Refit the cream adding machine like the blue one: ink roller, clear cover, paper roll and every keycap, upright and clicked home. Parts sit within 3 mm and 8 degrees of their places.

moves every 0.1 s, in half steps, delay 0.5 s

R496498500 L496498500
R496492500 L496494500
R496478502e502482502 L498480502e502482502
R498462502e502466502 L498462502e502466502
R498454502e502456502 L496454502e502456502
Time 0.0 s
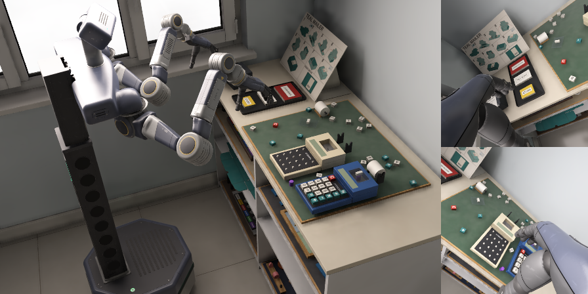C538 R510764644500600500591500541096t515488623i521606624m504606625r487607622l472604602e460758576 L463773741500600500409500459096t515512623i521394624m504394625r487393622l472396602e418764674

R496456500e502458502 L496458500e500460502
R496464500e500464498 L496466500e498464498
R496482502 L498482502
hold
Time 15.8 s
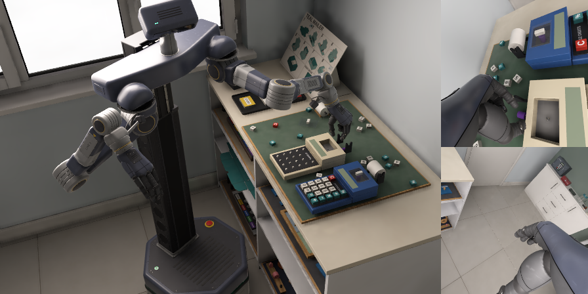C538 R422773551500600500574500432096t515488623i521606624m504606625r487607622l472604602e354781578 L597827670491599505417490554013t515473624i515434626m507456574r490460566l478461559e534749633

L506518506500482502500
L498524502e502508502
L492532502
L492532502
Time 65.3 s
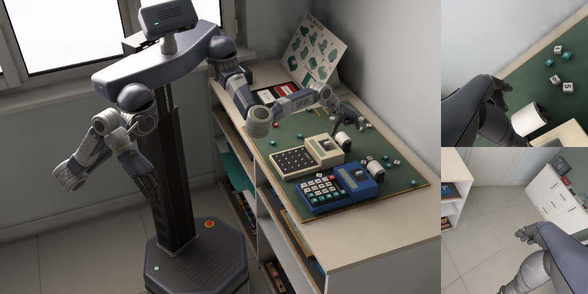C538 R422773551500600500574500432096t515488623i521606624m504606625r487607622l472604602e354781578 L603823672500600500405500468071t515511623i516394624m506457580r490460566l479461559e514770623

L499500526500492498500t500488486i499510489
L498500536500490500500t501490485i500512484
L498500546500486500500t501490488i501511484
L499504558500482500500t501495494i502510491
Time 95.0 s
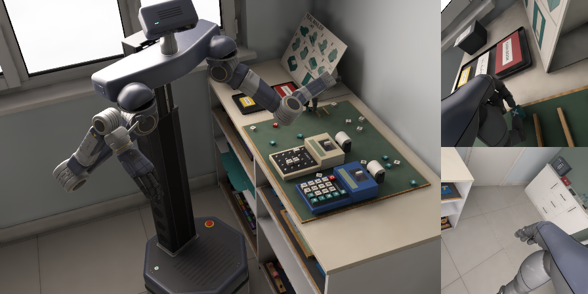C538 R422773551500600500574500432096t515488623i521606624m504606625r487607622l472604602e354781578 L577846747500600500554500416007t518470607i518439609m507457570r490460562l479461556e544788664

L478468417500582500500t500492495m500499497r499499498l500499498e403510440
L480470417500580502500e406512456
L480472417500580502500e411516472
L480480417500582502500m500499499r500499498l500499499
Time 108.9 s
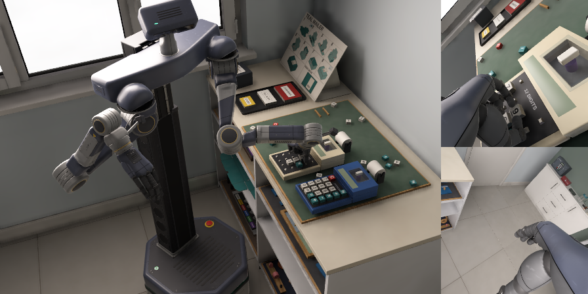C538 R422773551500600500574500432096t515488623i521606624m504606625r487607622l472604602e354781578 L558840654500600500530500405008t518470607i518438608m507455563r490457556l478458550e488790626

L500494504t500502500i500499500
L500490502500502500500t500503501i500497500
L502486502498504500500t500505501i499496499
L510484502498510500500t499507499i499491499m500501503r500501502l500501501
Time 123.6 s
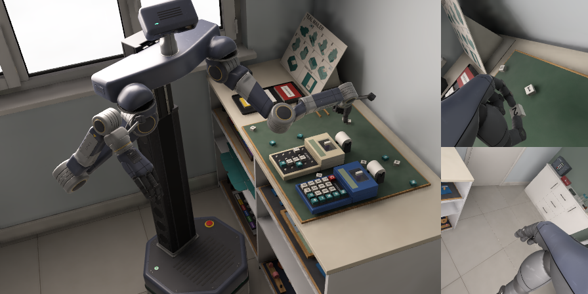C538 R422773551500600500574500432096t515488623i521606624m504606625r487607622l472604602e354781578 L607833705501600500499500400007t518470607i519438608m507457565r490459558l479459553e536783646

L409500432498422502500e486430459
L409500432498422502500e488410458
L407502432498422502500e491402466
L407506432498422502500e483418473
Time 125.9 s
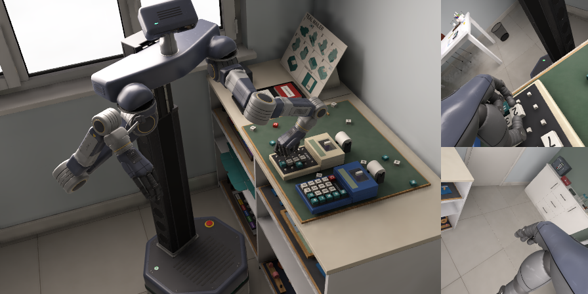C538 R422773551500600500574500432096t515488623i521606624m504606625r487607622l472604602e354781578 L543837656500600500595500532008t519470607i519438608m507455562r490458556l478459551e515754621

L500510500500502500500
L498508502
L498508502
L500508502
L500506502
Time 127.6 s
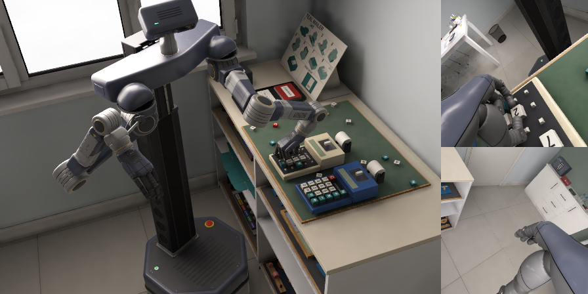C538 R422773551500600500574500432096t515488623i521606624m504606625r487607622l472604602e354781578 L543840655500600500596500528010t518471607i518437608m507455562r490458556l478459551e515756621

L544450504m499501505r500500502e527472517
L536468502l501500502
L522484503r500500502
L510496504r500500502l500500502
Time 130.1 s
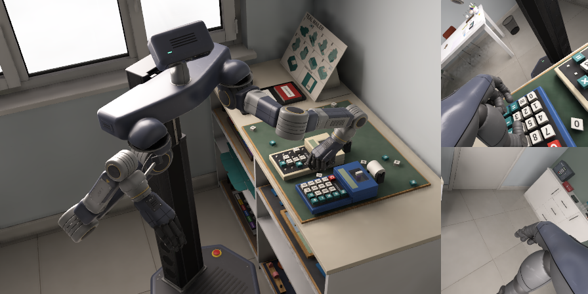C538 R443773497500600500578500437096t515488623i521606624m504606625r487607622l472604602e372781524 L570820611500600500594500535019t517477606i517429607m506457574r490460566l478461559e538743582

B513491503
hold
hold
hold
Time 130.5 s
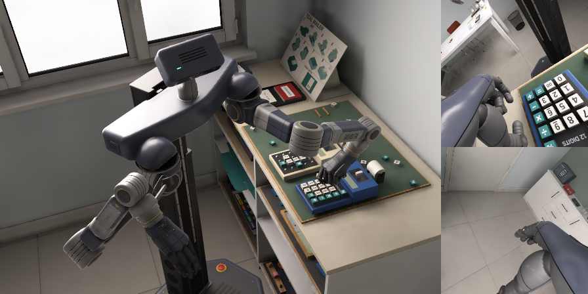C538 R453773476500600500580500440096t515488623i521606624m504606625r487607622l472604602e381781499 L577820593500600500593500537019t517477606i517429607m506457574r490460566l478461559e546743562

hold
hold
hold
hold
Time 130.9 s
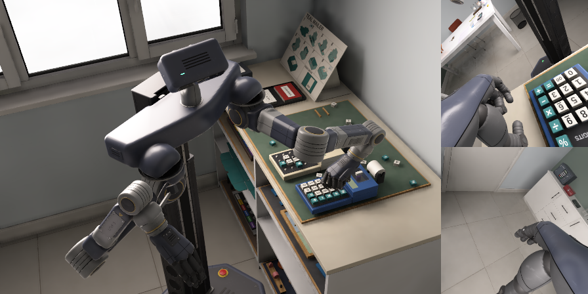C538 R455773470500600500580500440096t515488623i521606624m504606625r487607622l472604602e385781491 L579820588500600500592500538019t517477606i517429608m506457574r490460566l478461559e549743555

hold
L500500508500504500500
L507500512500510500500
L517500527500526500500
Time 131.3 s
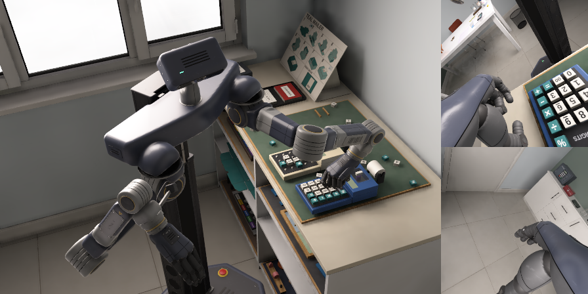C538 R455773471500600500580500440096t515488623i521606624m504606625r487607622l472604602e385781491 L579820589500600500592500538019t517477606i517429608m506457574r490460566l478461559e548743555

L526500545500544500500
L537500560500562500500e521522515
L545500572500574500500e519520515
L549500578500580498500e517522513
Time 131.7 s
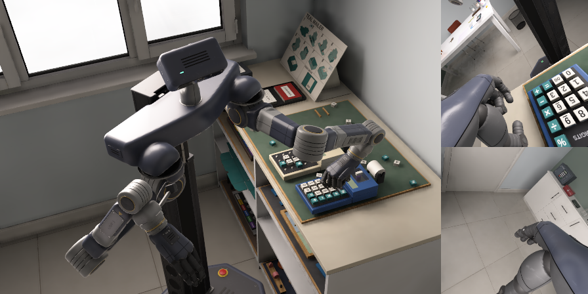C538 R455773471500600500580500440096t515488623i521606624m504606625r487607622l472604602e385781491 L579820589500600500593500536019t517477606i517429607m506457574r490460566l478461559e548743555

L549500578500582498500e510522508
L547500578500582500500e504520504
L547500578500582500500e502520502
L550508580502582498500e500518500
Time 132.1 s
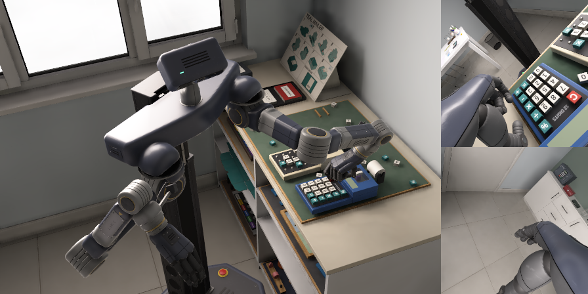C538 R455773471500600500580500440096t515488623i521606624m504606625r487607622l472604602e385781491 L586820599500600500600500499019t517477606i517429607m506457574r490460566l478461559e552747557

L550518580502582498500e496520498
L549528578500582498500e502520504
L549536578500582498500e508516510
L547542578502582498500e517510517
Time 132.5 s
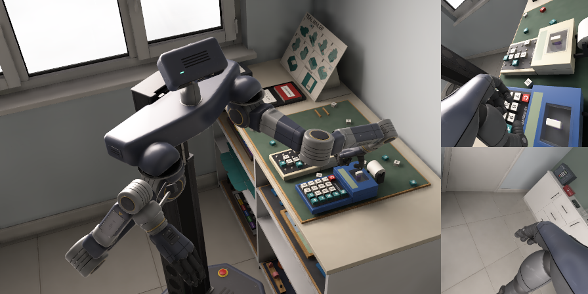C538 R455773471500600500580500440096t515488623i521606624m504606625r487607622l472604602e385781491 L596820616500600499582500442019t517477606i517429607m506457574r490460566l478461559e554751560

L547542576502578496500
L541542566500566496500
L530544553500554498500
L517544533500534498500e525500533
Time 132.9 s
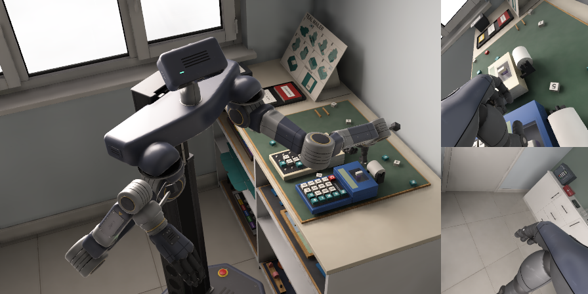C538 R455773471500600500580500440096t515488623i521606624m504606625r487607622l472604602e385781491 L606824630499600499540499408019t517477606i517429607m506457574r490460566l478461559e555755561

L509542518500516496500e515508521
L502538506e507518512
L498532502e500522504
L498520500e498516500
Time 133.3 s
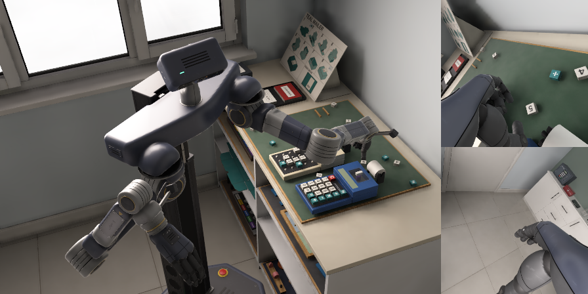C538 R455773471500600500580500440096t515488623i521606624m504606625r487607622l472604602e385781491 L617834647499600499479499402019t517477606i517429608m506457574r490460566l478461559e561755567

L498512500500500500500e500510502
hold
hold
hold
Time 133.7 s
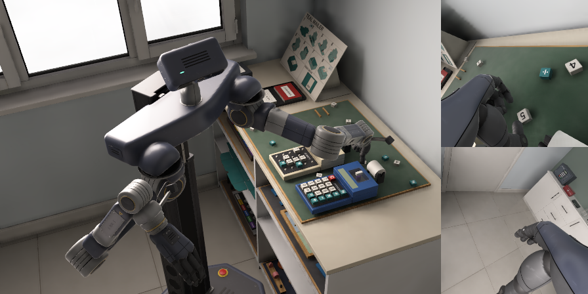C538 R456773471500600500580500440096t515488623i521606624m504606625r487607622l472604602e385781491 L619843651500600499468500405019t517477606i517429607m506457574r490460566l478461559e565757572

hold
hold
hold
L498498500
hold
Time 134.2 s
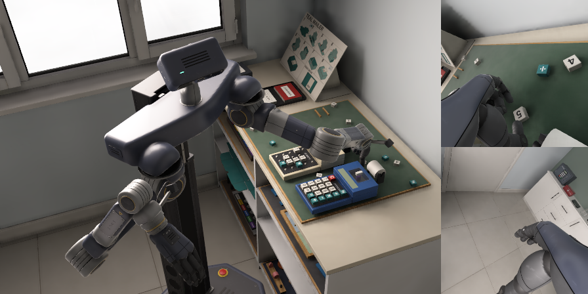C538 R456773471500600500580500440096t515488623i521606624m504606625r487607622l472604602e385781491 L619845651500600500468500405019t517477606i517429607m506457574r490460566l478461559e565759573

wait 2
L500508502t500495500i500505500
L500518502
L498518502i500505500
L500510500i501505500
L500504500t501499500i501505500
Lt501498500i501505500
L498500502t500497500i500505500
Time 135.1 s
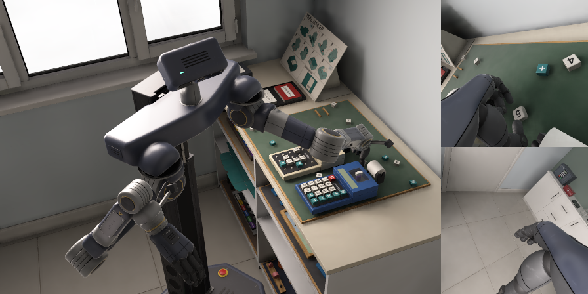C538 R455773471500600500580500440096t515488623i521606624m504606625r487607622l472604602e385781491 L619846650500600500468500405018t517477606i517430608m506457574r490460566l478461559e565760573

Lt500496500i500505500
Lt500500499i500501499
L498500502t500497498i501504497m500500498r500500498l501500499
L498494502t500496498m501500497r500500497l501500498
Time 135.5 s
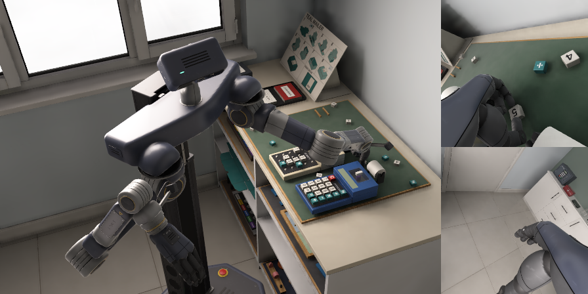C538 R456773471500600500580500440096t515488623i521606624m504606625r487607622l472604602e385781491 L619849650500600500468500405010t517472606i518437608m506457574r490460566l478461559e564762573

L498484502t501495499i501506498
L498466500t500495498i501507497m500500497r500500497l500500498
L492450500500496500500t500494497i501508497m500500497r500500497l500500498e498470490
L480442503500482500500t500493496i501508496m500500497l500500498e491468482
L464440506500468500500i502509496m500500497r500500497l501499498
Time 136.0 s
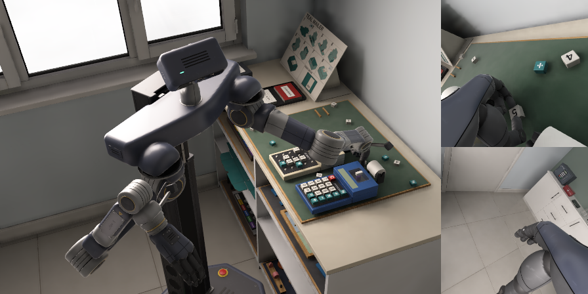C538 R455773471500600500580500440096t515488623i521606624m504606625r487607622l472604602e385781491 L619849650500600500468500405008t517471606i518439608m506457574r490460566l478461559e565762573

L446442508500452500500
L432442509500438500500t500491496i502510495m500500497r500499497l500499498e483496479
L424448509500432502500e489494486
L422454511500428502500e498490496
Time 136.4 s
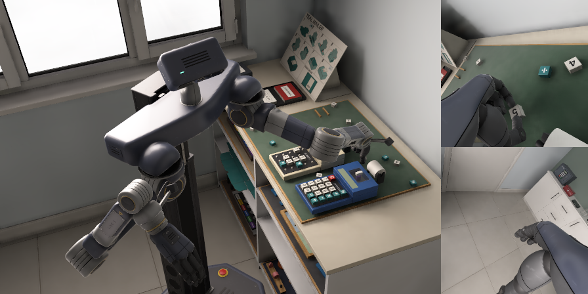C538 R456773471500600500580500440096t515488623i521606624m504606625r487607622l472604602e385781491 L618842650500600500469500405007t518470607i518439608m506457570r490460562l479460556e564757571

L422472511500428502500m500499498r500499498l500499498
L420488511498428500500
L420498511498428500500e517500521
L420500511498428502500m500499499r500499499e521498527
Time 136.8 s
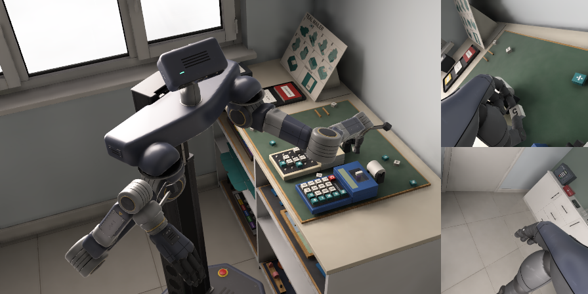C538 R455773471500600500580500440096t515488623i521606624m504606625r487607622l472604602e385781491 L608829651501600500503500400007t518470607i519438609m506457567r490460559l479459554e561754566

L422502509498428502500e523498531
L422504511500428502500e526500537
L422508511500428502500e526504539
L420516509498430500500e528508549
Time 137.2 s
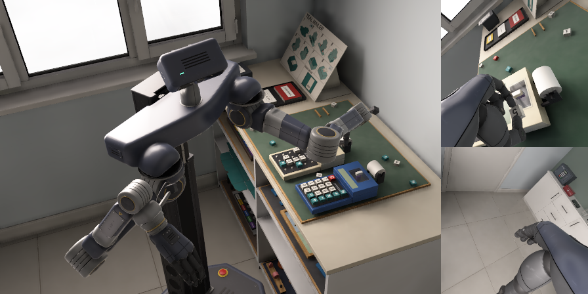C538 R455773471500600500580500440096t515488623i521606624m504606625r487607622l472604602e385781490 L591822653501600500554500416008t518470607i518439608m506456564r490459557l478458552e561754567

L422534509498430500500e528512553
L426548509500432500500e526520557
L434552509500442500500e522524557
L448546506498454500500e518520553
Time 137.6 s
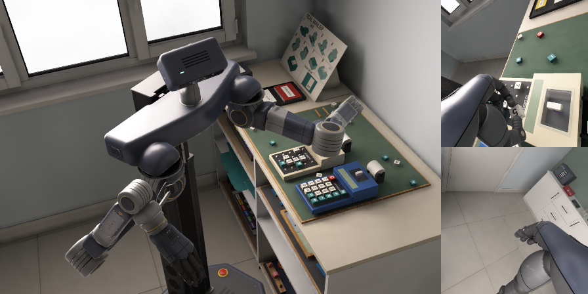C538 R455773471500600500580500440096t515488623i521606624m504606625r487607622l472604602e385781491 L576823655501600500587499450008t518470607i518439608m506455563r490458556l478458551e566754573

L468532505498472500500
L484516503500486500500
hold
hold
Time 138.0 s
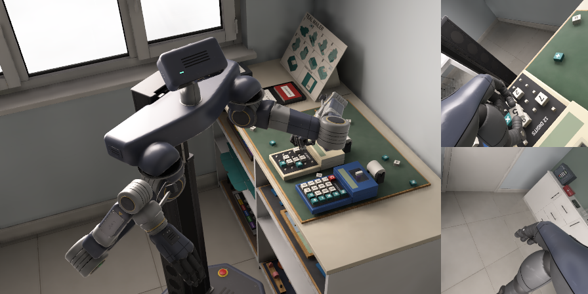C538 R455773471500600500580500440096t515488623i521606624m504606625r487607622l472604602e385781491 L557829657500600500600500508008t518470607i518439608m506455563r490458556l478458551e572757585

L498500502
hold
hold
hold
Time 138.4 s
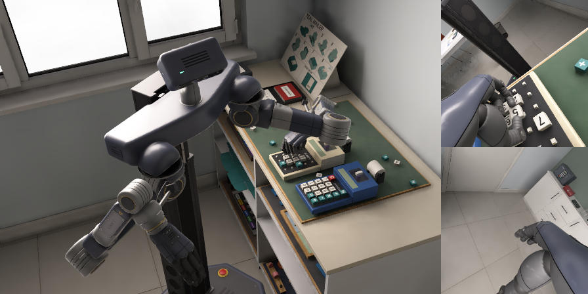C538 R456773471500600500580500440096t515488623i521606624m504606625r487607622l472604602e385781491 L549837658500600500595500532008t518470607i518439608m506455563r490458556l478458551e574760592

L500504500500504500500
L500510500500508500500
L498512500
L498510502500504500500
L500508502
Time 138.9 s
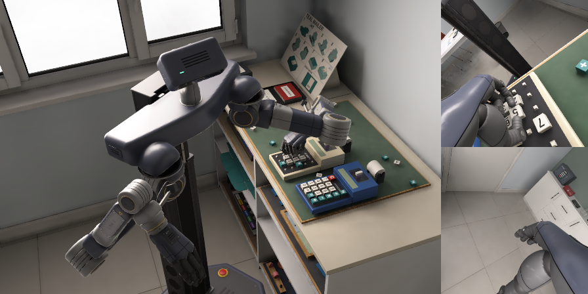C538 R456773471500600500580500440096t515488623i521606624m504606625r487607622l472604602e385781491 L549837658500600500595500532008t518470607i518439608m506455563r490458556l478458551e574760593

L500506500
L500508502
L498510502
hold
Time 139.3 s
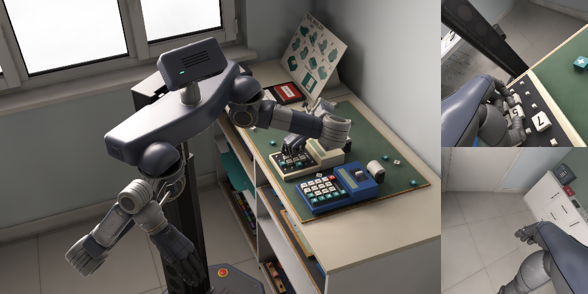C538 R456773471500600500580500440096t515488623i521606624m504606625r487607622l472604602e385781491 L549839657500600500596500528008t518470607i518439608m506455563r490458556l478458551e574761592

hold
L500504504
L498494502
L498488500
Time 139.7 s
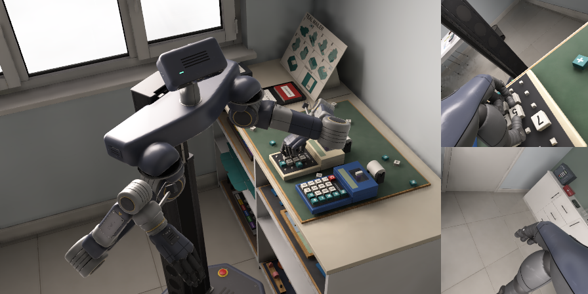C538 R455773471500600500580500440096t515488623i521606624m504606625r487607622l472604602e385781491 L549840657500600500596500527008t517470607i518438608m506455563r490458556l478458551e574762591

L498486500
hold
hold
hold
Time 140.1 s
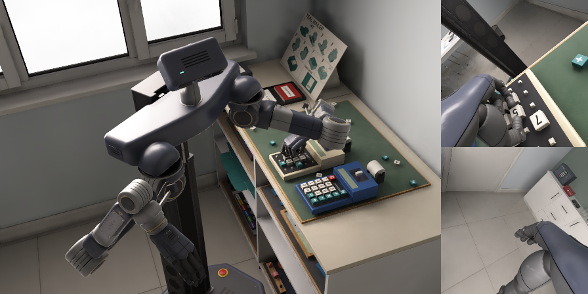C538 R456773471500600500580500440096t515488623i521606624m504606625r487607622l472604602e385781491 L549840658500600500596500527008t518470607i518439608m506455563r490458556l478458551e574763591

L500504502500498500500
L500508500
L498510500500498500500
L498508502
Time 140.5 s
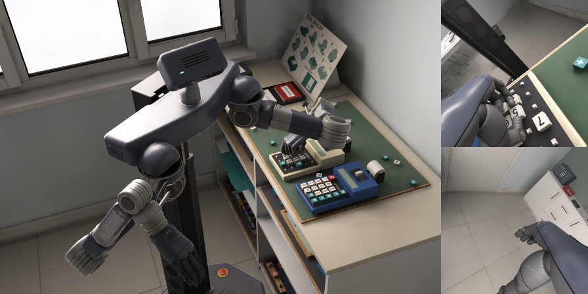C538 R455773471500600500580500440096t515488623i521606624m504606625r487607622l472604602e385781490 L549838657500600500596500527008t518470607i518439608m506455563r490458556l478458551e574762591

L498506502t500491494i501509496r499499500e502496506
L498506502
hold
hold
L498502500t500493496i501507498
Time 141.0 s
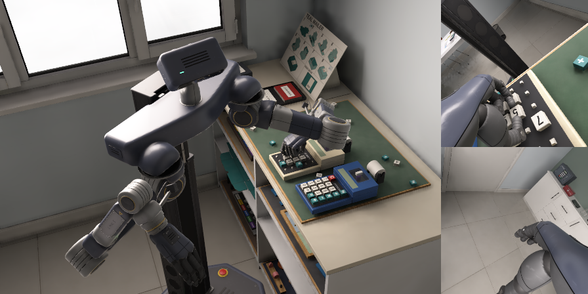C538 R456773471500600500580500440096t515488623i521606624m504606625r487607622l472604602e385781491 L549840657500600500596500528008t518470607i518439608m506455563r490458556l478458551e574763591

L498500500t500497499i501503499
L498496500t500501500i500499500
L500492500t500503500i500498500
L504486500500502500500t500504500i499496500
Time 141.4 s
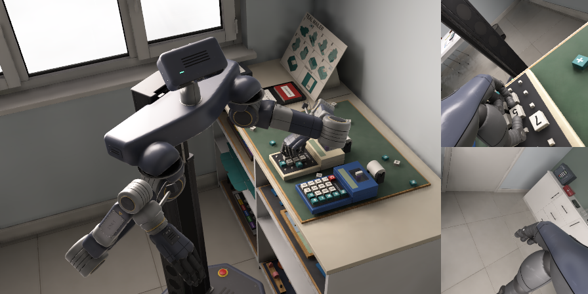C538 R455773471500600500580500440096t515488623i521606624m504606625r487607622l472604602e385781491 L549840658500600500596500529008t518470607i518439608m506455563r489457556l478458551e574762592

L512480499500508500500t499508500i498491500m500501503r500501502l500501502
L536468496500524500500t499505499i499492499m500500506r501503504l501502503
L560458495500540500500m500500506r500502506l501502506e488474460
L582460492500556500500m500500506r500500504l500500504
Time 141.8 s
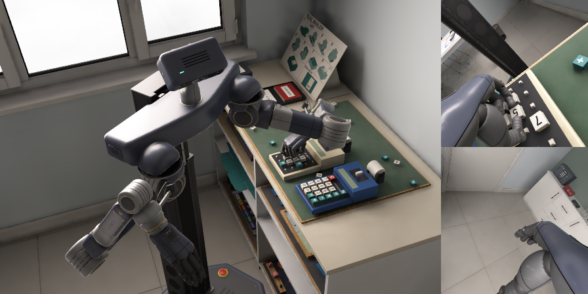C538 R456773471500600500580500440096t515488623i521606624m504606625r487607622l472604602e385781491 L549840658500600500596500529008t518470607i518439608m506455563r489457556l478458551e574762592

L600468492500568498500m500501505r500500503l500500503
L608482489500574500500m500501504r500500502l500500502e478496457
L610494489500574500500r500500502e483500469
L610500491500574498500r500500502e483506473
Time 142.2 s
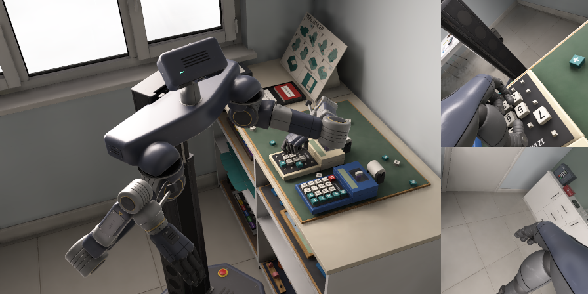C538 R455773471500600500580500440096t515488623i521606624m504606625r487607622l472604602e385781491 L553835657500600500598500520019t517477607i517431608m506456566r490459558l478459553e573760588

L610500491500574498500m500500501r500500502l501500501e487508481
L608500491500574500500e494506490
L608500489500574500500e496508494
L610500489500574498500r500500501l500501501e498506498
